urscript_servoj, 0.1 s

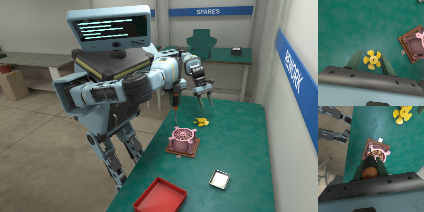R joints 125 -4 -89 98 -79 90 -35, 344 103 233, 4 -3 -100, 68 73 1, 30. L joints 60 86 -49 132 -110 57 21, 419 339 124, 43 -23 -87, -46 -89 0, 55. Torso joints 449. Base. Camera 853 -707 751, -53 69 -49, 81 58 -6
servoj([2.1782, -0.0745, -1.5512, 1.7064, -1.3740, 1.5785, -0.6097]) # right
rq_move(184) # right
servoj([1.0400, 1.4971, -0.8510, 2.3035, -1.9154, 0.9933, 0.3695]) # left
rq_move(128) # left
set_torso([0.449])
set_base([0.000, 0.000, 0.0000])

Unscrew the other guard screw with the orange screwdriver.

servoj([2.2037, -0.0795, -1.5768, 1.6915, -1.3380, 1.5585, -0.1114]) # right
rq_move(255) # right
servoj([1.0391, 1.4969, -0.8517, 2.3028, -1.9157, 0.9924, 0.3690]) # left
set_base([0.000, 0.000, -0.0003])
